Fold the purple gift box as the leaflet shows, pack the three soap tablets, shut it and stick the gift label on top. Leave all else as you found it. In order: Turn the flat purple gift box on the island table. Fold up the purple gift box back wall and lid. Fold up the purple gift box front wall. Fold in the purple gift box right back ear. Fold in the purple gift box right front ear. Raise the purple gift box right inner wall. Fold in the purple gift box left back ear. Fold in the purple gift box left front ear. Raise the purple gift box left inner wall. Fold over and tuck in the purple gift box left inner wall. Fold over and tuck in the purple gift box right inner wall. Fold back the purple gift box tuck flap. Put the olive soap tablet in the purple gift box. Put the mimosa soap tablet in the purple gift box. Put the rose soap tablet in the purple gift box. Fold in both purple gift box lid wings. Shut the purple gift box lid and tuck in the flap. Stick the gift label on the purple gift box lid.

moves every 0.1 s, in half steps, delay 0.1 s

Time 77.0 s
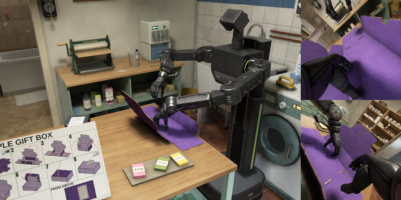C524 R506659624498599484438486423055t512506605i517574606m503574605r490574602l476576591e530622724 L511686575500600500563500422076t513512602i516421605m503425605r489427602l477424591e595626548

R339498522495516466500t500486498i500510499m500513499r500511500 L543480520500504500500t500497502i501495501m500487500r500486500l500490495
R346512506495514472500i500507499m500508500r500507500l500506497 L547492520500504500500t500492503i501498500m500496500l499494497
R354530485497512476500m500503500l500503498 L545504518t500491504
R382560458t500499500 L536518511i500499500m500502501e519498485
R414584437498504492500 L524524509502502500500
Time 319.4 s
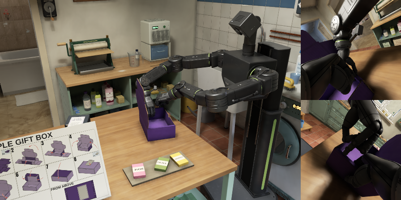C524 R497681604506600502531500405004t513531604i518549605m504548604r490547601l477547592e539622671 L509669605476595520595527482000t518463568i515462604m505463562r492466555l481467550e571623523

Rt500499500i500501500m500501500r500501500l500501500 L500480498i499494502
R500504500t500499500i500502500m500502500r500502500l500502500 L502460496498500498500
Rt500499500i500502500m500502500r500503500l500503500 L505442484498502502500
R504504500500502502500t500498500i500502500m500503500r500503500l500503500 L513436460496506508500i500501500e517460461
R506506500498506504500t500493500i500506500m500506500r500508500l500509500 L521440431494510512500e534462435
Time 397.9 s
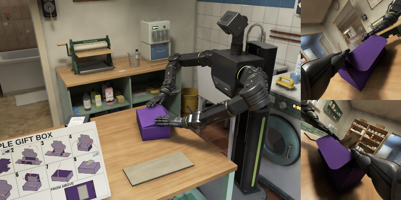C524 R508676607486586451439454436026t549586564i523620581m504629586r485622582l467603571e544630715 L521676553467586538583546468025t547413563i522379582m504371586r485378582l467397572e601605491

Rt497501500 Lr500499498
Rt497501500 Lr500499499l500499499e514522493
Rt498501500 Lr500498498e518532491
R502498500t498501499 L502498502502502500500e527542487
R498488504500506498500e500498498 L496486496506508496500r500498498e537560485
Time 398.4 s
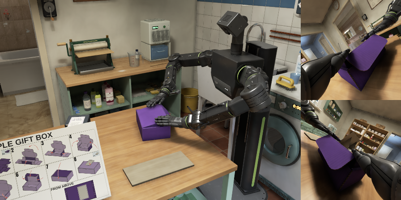C524 R508676607486586451439454436025t546587563i523620581m504629586r485622582l467603571e544630715 L521676553467587538583546468025t547413563i522380582m504371586r485378583l466396570e602607490

R494478506502510494500e494480500 L492478490512516492500e549586486
R488468510502516492500e492470500 L489466474514520489500e556602488
R481460515504522488500t499500500 L488458456515522483500
R477452521505530482500 L486448439511520474500
R473444529507538478500 L487434427505512464500
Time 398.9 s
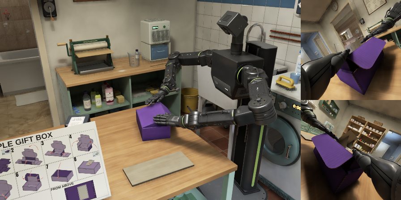C524 R506672609486587453432457440024t545588562i523620581m504629586r485621582l467603571e543627715 L519672551476585546582543463025t547413563i522380582m504371586r485378581l466395570e610621488

R471440537509544474500t502500500 L489422424498504456500
R466434545513542478500 L491414424486490459500
R462430551515536487500t502500500 L494412434473480473500
R456424554518524505500 L498414454460468497500
R450420556521510521500t501499500 L501418476451460520500
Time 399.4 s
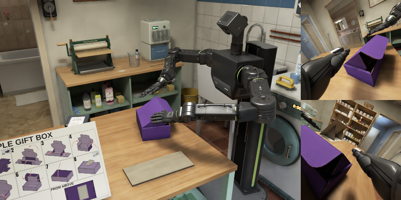C524 R500661616488592462414471459024t546588562i523620581m504629586r485621582l467603571e542618716 L517658536499590544590521461025t547413563i522380582m504371586r485378581l466395570e610616488

R448420558525496537500 L502424492449458534500
R448424554524488543500 L502430502452460540500
R460444541519486537500 L500448504467472533500
R475464525511490524500 L498466504479482523500
Rt499501500
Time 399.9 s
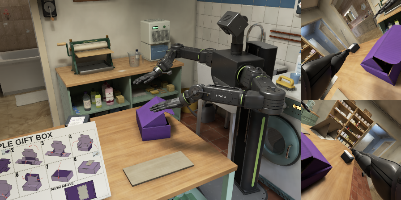C524 R490646627469592476420461454025t547587562i523620581m504629586r485621582l467603571e546612720 L517644532476596511594526478025t547413563i522380582m504371586r485378581l466395570e616608487

hold
hold
hold
Rt501500500
Lt503502501i500502502
Lt517518511i498509509m500506506r500501501
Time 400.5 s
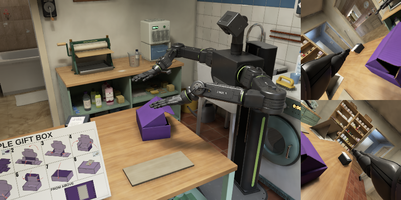C524 R488644628465591477424458451024t547587562i523620581m504629586r485621582l467603571e547612721 L516642532470595506593530480025t547413563i522380582m504371586r485378581l466395570e616608487

Rt498501500 Lt517543526i497519516m500516512r502511510l502504504
Rt497501500 Lt497566538i496525518m500528517r503519515l505508509
Lt460576532i497518512m500528513r503523515l508512512
Rt499500500 Lt454558517i498514507m500523507r502521510l508513511
Rt501499500 Lt464534502l505509507
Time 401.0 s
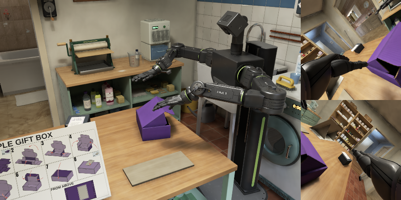C524 R488644628465591477424458451024t545588562i523620581m504629586r485621582l467603571e547612721 L516643532470595506593530480062t551476601i518404601m504398603r488397598l471403579e616608487

Lt484515497
Lt492506498
Rt505498501i499499502m500499500 Lr500501500
Rt517482511i498491509m500493506r501498502
Rt517457527i497483516m500484513r502491508l502497504
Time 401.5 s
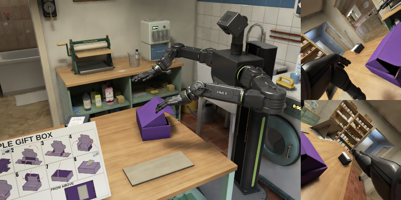C524 R488644628465591477424458451025t547587562i522620582m504629586r485621582l467603571e547612721 L516643532470595506593530480081t513510603i517412605m504411606r489409602l476412586e616608487

Rt496435538i496477518m500475516r503483513l504494507
Rt460424532i497478514m500474513r503476515l507489511
Rt454441517i498485508m500477507r502484509l508488510
Rt464465502r501486506
Ri500497501r501492503l503495504
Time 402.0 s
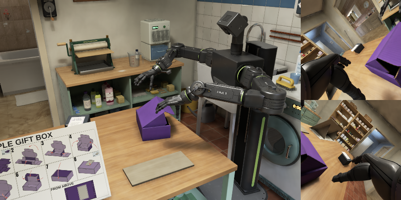C524 R488644628465591477424458451080t525499606i518591603m504593605r489597599l475591583e547612721 L516643532470595506593530480081t513511603i517412605m504411606r489410602l476412585e616608487

Rt492494498 Lt500497501i500501500r500501500l500501500
R490508494506486498500e492490492 L503498518t500490502i500506501m499506500r500506500l500505503
R473522479514464495500e479482479 L502500542500500504500t500484501i500511500m499512500r500512500l500508504
R457536466520444491500e462472459 L504500566502500506500r500511500
R447542460522432489500 L501502578502500508500t500491499i501505498m500511499r500511500l501507503
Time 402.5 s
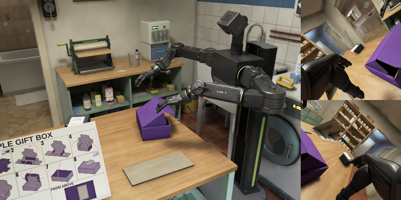C524 R487645627467592477426460445080t513489603i518589604m504590605r490590602l477588586e546611720 L516642534470595506593531480070t513501605i517420607m503417606r489416603l476416588e615607487

R442542458522428489500 L501502584502500508500t500497500i500506499m500506500r500505500l501508502
R440538458522428489500 L503502586502500508500t500497500i500505500m500505500r500504500l500508502
R440538456522426491500 L503500586502500510500t500497500i500501500m501500500r500504500l500505501
R442540452520426491500 L503500586504500510500t500488499i500503500m500502500
R446544446520424489500 L503500586t500499500i500501500m500503500r500502500e437500522
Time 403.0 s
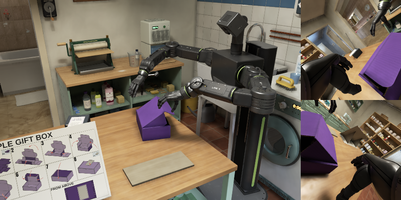C524 R476655619485597483458478412080t513489603i518589604m504590605r490590602l477588586e535607707 L516643550465593507591536481051t513492605i517429605m503427605r489427602l477428592e606608489

R448548440520424489500 L503500586504502508500t500493500i500506500
R465552427518432491500 L503504584502502508500t500505500i500499500
R483556411514448493500 L505508582502500510500i500499500
R504556402508466496500 L505512580502500508500
R518552403 L505516578502500508500
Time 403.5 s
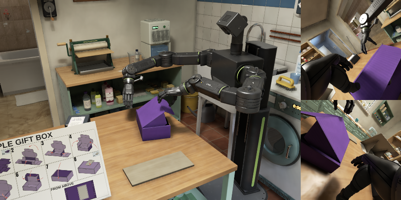C524 R466666605500600493505493400080t513489603i518589604m504590605r490590602l477588586e523618671 L516644568459591508589542481046t513489604i517431605m503430605r489429602l477428592e591610495

R525548409 L504520566
R531544415502498502500e504518434 L502524548502500506500
R533536431 L503530530e475518515
R534524451 L503532514e488520510
R529512473 L498528504
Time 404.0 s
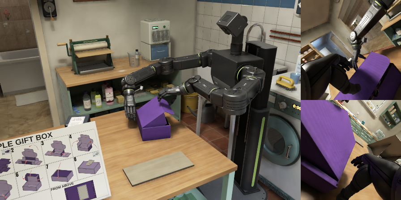C524 R471675588501600495511495401080t513489603i518589604m504590605r490590602l477588586e523622658 L516649579456589509587545482048t513491604i517431605m503430605r489429602l477428592e583615500

R520504489 L488516500500500504500
L480512497502500508500
L480516497503500514500
L480520495503500520500
L480522493505500524500
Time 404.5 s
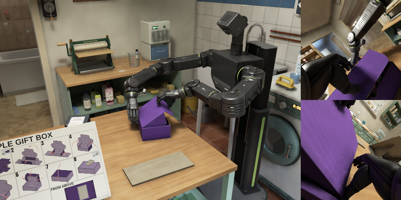C524 R474676586501600495511495401080t513489603i518589604m504590605r490590602l477588586e523622659 L514652579453588510586548482049t513492604i517431605m503430605r489429602l477428592e583617500

L480522493505500528500
L478520493507500532500
L482516495505500528500t499498501
L488510498503500520500
Rt501501500 L496504500
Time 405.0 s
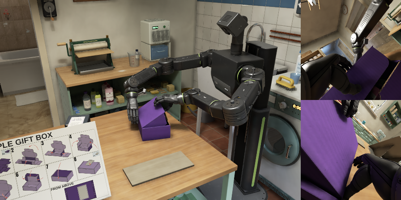C524 R474676586501600495511495401080t512489603i518589604m504590605r490590602l477588586e523622659 L509656577438577513576563484049t513492604i517430605m503430605r489429602l477428592e586627500

hold
Lt500498500
hold
Rt501499500
hold
Lt500498499
Rt502500500
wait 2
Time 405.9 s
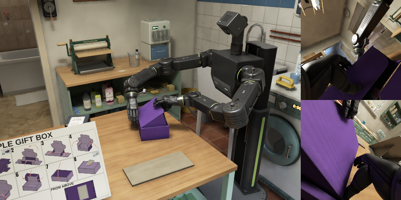C524 R474676585501600495511495401080t513490603i518589604m504590605r490590602l477588586e523622659 L508656577435575513573567485049t512492604i517430605m503430605r489429602l477428592e586629500

Rt501501500
Ri500499500
Ri500498500
hold
Rt501500500i500498501
Rt502501500i500497501 Lt500497501
Rt502502500i501496501
Ri501496501
Ri501497501
Ri500496501
hold
Rt501500500
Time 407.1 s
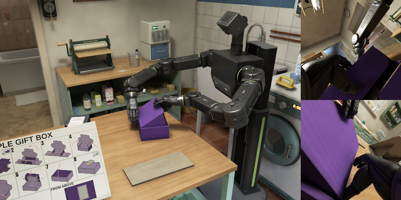C524 R474676585501600495511495401079t513494603i517581606m504590605r490590602l477588586e523622659 L508656577435575513573567485048t513491605i517430605m503430605r489429602l477428592e586629500

hold
Lt500498499
Ri501498501
hold
Ri501499500
R504498502
Ri501501500
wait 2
Ri500501500 Lt500497501
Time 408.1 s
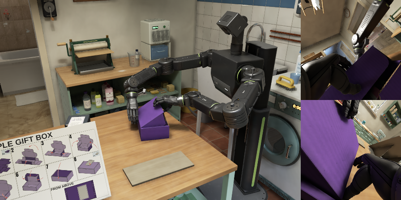C524 R474676585501600495511495401079t513494603i517582606m504590605r490590602l477588586e523622660 L508656577435575513573567485048t513491604i517430605m503430605r489429602l477428592e586629500

Ri500501499
Ri500501499
Ri501502499
hold
Ri501501500
L500506502500502500500
L502516502500504500500
L504526502t500498499e502506500
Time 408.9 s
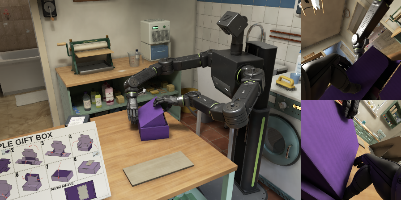C524 R474676586501600495511495401079t513494603i517582606m504590605r490590602l477588586e523622660 L508656577435575514573566484048t513491605i517430605m503430605r489429603l477428592e586629500

Ri501500500 L508530502500504496500e502504500
L508530502497502486500
Ri501499500 L506526504493502470500t499500500
Rt501500500 L500522506488500452500
Rt501500500 L496520508484500435500
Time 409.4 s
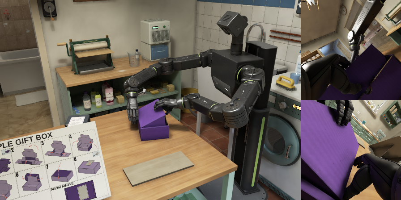C524 R474676586501600495511495401079t513494603i517581606m504590605r490590602l477588586e523622659 L509662578442580514578559482050t513492604i517429605m503430605r489429602l477428592e586629500

Rt501500500i500499501 L494520508483500425500
Rt500499500i500498501e500500496 L494518508481500419500i500503500e436402546
Ri500499500 L500516508483500427500e442416548
L510514508486500441500e456436540
Rt500501500i501501500 L518512509491502462500t499498500
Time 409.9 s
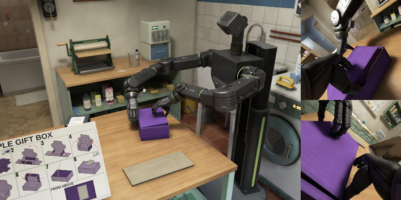C524 R474676585501600495511495401079t513493603i517580606m504590605r490590602l477588586e523622659 L509667578486599503597514478048t512491604i517431605m503429605r489429603l477428592e576613506

Rt500498501i501503500 L526514507495502478500t500499500
Rt499497500i500507499 L522514505496500488500t500501500i501500500m501502500
Ri500507498 L516512503498500494500t501501500i500499500
Rt500498500i500506498 Lm501503500
Ri501504498
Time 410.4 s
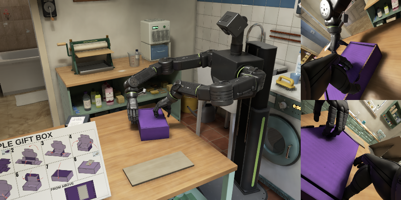C524 R474676586501600495511495401080t512490603i517587605m504590605r490590602l477588586e523622660 L513669579499600500597501477049t512491604i518431605m503428605r489429603l477428592e573609509

Ri501503498
Lm500504501
R500496504t500504501i500493502m500496500r500496500l500498501 L504504502
R491490516500502500500t500510501i500486502m500491500r500490500l500494503 L504500502m500505501
R481482529t500514501i500482502m500488500r500487500l500492504 L504496500
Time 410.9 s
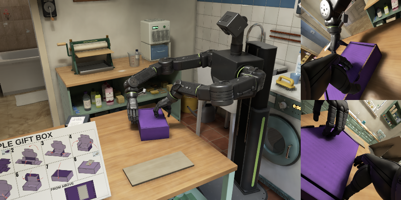C524 R474676586501600495511495401078t513493604i518583605m504586605r490585602l477585587e523622660 L513668579499600500597501477049t513491604i517430605m503429605r489429602l477428592e573609509

R472474541500504500500t500513500i500487500m500488500r500488500 L504490500
R474470547498508500500t500512500i500488500m500488500r500488500l500495503 L504486500
R486464556496516502500t500512500i500488500m500488500r500488500l500491502 L502482500m500499500
R499456570494528504500t500513500i500490500m500488500r500488500l500489502 L502482498m500497499
R516440595490548506500t500510500i500495500m500489500r500493500l500489500 L502482498500500502500
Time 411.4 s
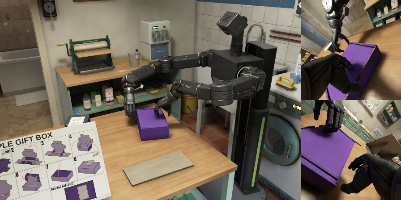C524 R469671594500600494505494400041t513512605i518563605m504568605r490567602l477573592e523620664 L513667579500600500597500477047t513491604i517430605m503433606r489429602l477428592e573608509

R532426619484564505500t500508499i500495499m500498499r500494500l500490499e541438692 L504480498m500498500e502496500
R545416638480576505500t502524493i499485496m500494498 L504482496e504494496
R551412644478580505500t500501500i500499500m500497500l500506499 L504482494500500502500e506492494
R547416648478580507500t501509498i500496500m500494500l500503500 L504484490502500504500e510494490
R536426649478580509500t499489503i501508502m500500501l500498500 L504486488
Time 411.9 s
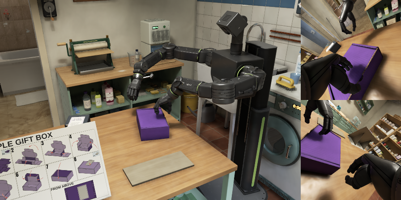C524 R474657618490599486461483409015t513528602i517553604m504559605r490560602l477565592e531608699 L514663578499600500597501477048t513491604i517430605m503430605r489429602l477428592e574606508

R518444655481578515500i500505501 L504486488502500506500
R500464658485576519500 L505486484502498506500
R482482661489572524500 L507480474502498510500
R468494663493570526500 L509472462503498514500
R462502665497568528500 L514466452503498518500
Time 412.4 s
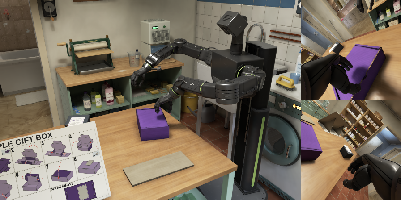C524 R475648649471594484425467442026t513520604i517559605m504559605r490559602l477561592e552605724 L514660575495600501597506478048t513491604i517430605m503430605r489429603l477428592e577606505

R458506665499568530500 L514464448503498520500
R456508664499568530500 L514464446503498520500
R454508664499568530500 L514464446503498520500
R454508664499568530500 L514464446505498520500
R454508664499568530500 L514464446505500520500
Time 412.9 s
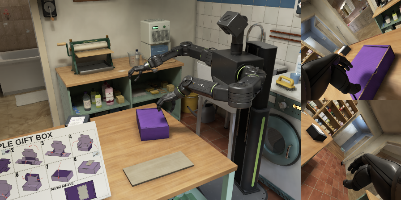C524 R465649684448586502415449484026t513520605i517559605m504559605r490559602l477561592e566613734 L516653564480598504596521480048t513491604i517430605m503430605r489429602l477428592e591606496

R454508664499568530500 L514466446505500520500e567502468
R452508664499570530500 L514464448503498520500
R452506662501570530500 L514464448503498520500
R452508660501568530500 L514466448503498518500
R454506656501566530500e449504474 L512468448505498518500
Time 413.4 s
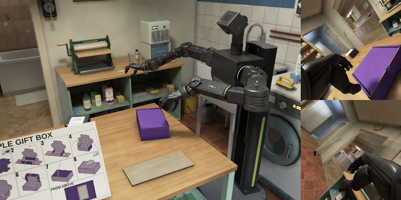C524 R456651713440576524426435518026t513520605i517559605m504559605r490559602l477561592e566614733 L518646555468594506593533481048t513491604i517430605m503430605r489429602l477428592e601607491

R459506643501560526500e445500470 L512470454505498516500
R470502605501546520500 L509478466503500514500
R482498565502530512500 L507486478
hold
hold
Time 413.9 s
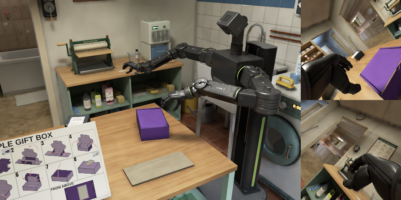C524 R449652736441568543445427540026t513520605i517559605m504559605r490559602l477561592e558615729 L519641548459591508589542482048t513491604i517430605m503430605r489429603l477428592e612608488

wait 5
L502500498
hold
R502496498
hold
hold
hold
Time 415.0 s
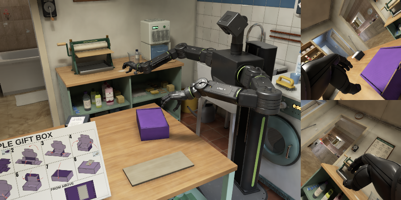C524 R449652737441567545446426540026t513520605i517559605m504559605r490559602l477561592e557615728 L519641548459591508589542482048t513491604i517430605m503430605r489429603l477428592e613608487

hold
B499504499
B497511498
R504496498500500502500 B494519497
B491527496
L506498494 B489534494
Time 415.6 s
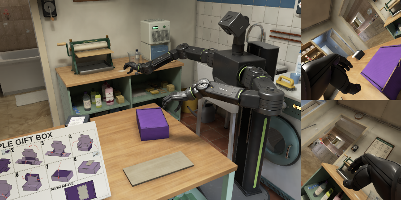C524 R452652734441567545446426541026t513520605i517559605m504559605r490559602l477561592e559615725 L521642544459591508589542482048t513491604i517430605m503430605r489429602l477428592e614609484

B487541493
B485547492
B483553491
B482558490
R504496496 B481563490
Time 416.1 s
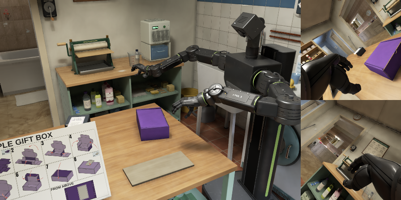C524 R469652718442567547448426542026t513520605i517559605m504559605r490559602l477561592e574615708 L533641527459591509588542479048t513491604i517430605m503430605r489429602l477428592e623609465

B480567489
B478569489
B477571488
B477573488
B478573487
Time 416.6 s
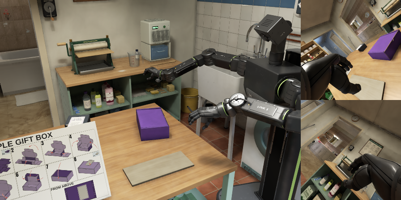C524 R495652691444567549450426545026t513520605i517559605m504559605r490559602l477561592e602615674 L550641497460591511587542475048t513491604i517430605m503430605r489429602l477428592e639608429

B478572488
B478571488
B478569489
B479566489
B481562490
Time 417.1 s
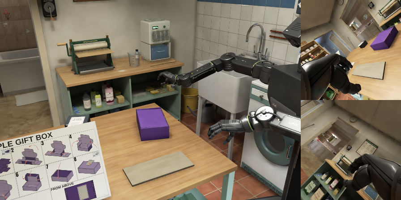C524 R516652667446567551452426546026t513520605i517559605m504559605r490559602l477561592e620615649 L564641471460591513586542472048t513491604i517430605m503430605r489429602l477428592e648608403

B482558490
B484552491
B486546492
B488540493
B489533495
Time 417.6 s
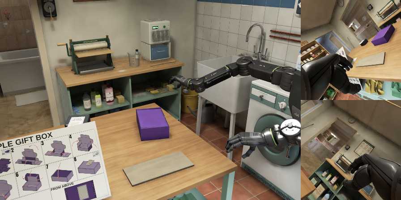C524 R533651646448567553453426548026t513520605i517559605m504559605r490559602l477561592e637615624 L574641448460591514585542469048t513491604i517430605m503430605r489429602l477428592e657608377

B491526496
B494518497
B497510498
B500505499
B505507498
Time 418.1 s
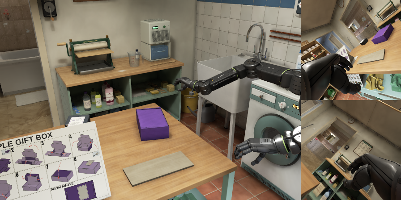C524 R539651638449567554454426548026t513520605i517559605m504559605r490559602l477561592e644615613 L578641440461591515585542468048t513491604i517430605m503430605r489429602l477428592e661608366

B512515496
B518524495
B524532493
B530540491
B535546489
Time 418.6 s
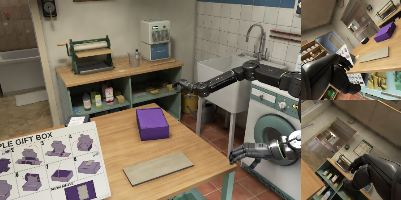C524 R535652630450567554455426549026t513520605i517559605m504559605r490559602l477561592e640615604 L570641431461591515584542467048t513491604i517430605m503430605r489429603l477428592e654609357

B539551488
B541554488
B543556487
B544557487
B544557486
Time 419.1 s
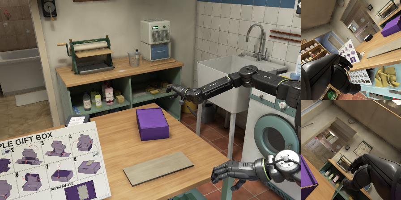C524 R523652608452567557457426551026t513520605i517559605m504559605r490559602l477561592e627615579 L550641408462591517583542463048t513491604i517430605m503430605r489429603l477428592e631608332

B542555487
B539552488
B535547490
B531541491
B526534492
